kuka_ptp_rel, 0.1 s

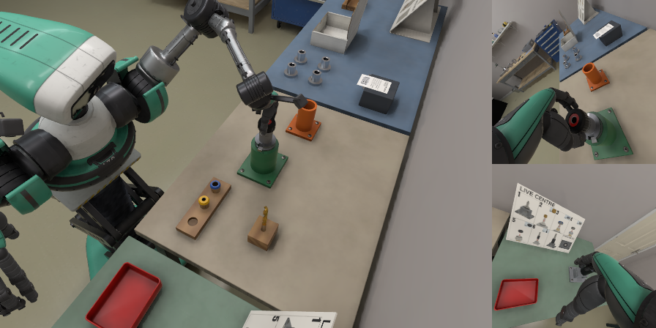R joints 156 63 -88 105 -87 114 -122, 414 -294 1234, 0 0 -100, 93 -36 0, 96, tips 15 -12 123, 21 106 124, 4 106 125, -13 107 122, -28 104 102. L joints 165 40 -140 98 110 -115 141, 461 327 1075, -1 1 -100, 34 -94 -1, 49, tips 15 -15 124, 24 -79 126, 7 -78 126, -10 -40 66, -21 -39 60. Torso joints 172. Base. Camera 796 -253 1708, -36 52 -78, 81 59 1

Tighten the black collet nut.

R: PTP_REL {A1 -0.03, A2 0.03, A3 -0.02, A4 -0.02, A5 -0.03, A6 -0.03, A7 -0.05}
L: PTP_REL {A1 -0.06, A2 -0.06, A3 0.03, A4 -0.06, A5 0.02, A6 0.00, A7 0.01}
L: GRIP(42.5)
L: SET_thumb({thumb_x 0.0, thumb_y 4.4, thumb_z 0.0})
L: SET_index({index_x 0.0, index_y 0.9, index_z 0.0})
L: SET_middle({middle_x 0.0, middle_y 1.4, middle_z 0.0})
